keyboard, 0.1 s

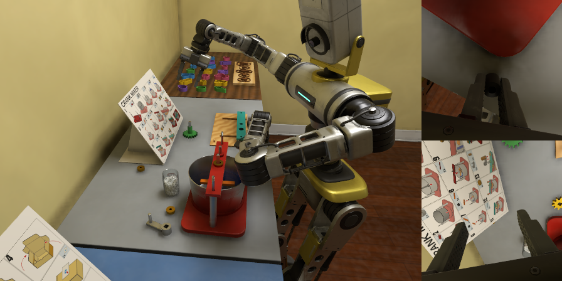R -94 406 1143, -36 93 -9, 93 35 -14, 64. L 169 665 894, -1 100 0, -24 0 97, 18. Base. Camera 705, 0 52 86, 100 0 0

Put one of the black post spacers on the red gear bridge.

L> a5 r20 s9 x18
